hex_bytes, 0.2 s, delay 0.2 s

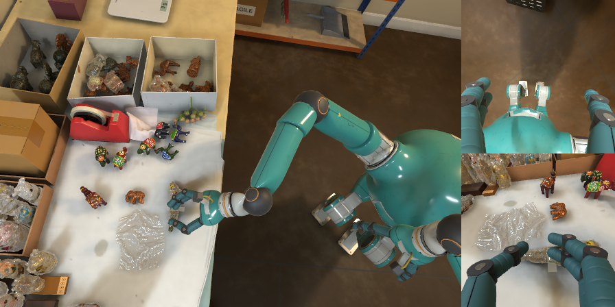R -54 779 170, -84 54 -3, 1 7 100, 26, tips 0 -22 146, 12 22 147, -12 20 146. L 456 694 76, 0 100 0, -65 0 76, 126, tips 0 75 145, 12 -74 147, -12 -74 147. Camera 825, 11 91 41, 99 -12 0

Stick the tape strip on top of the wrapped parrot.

8A880178880D7D1800C9E800800800800800800800800800800800800800800800000800800800800800800800800800
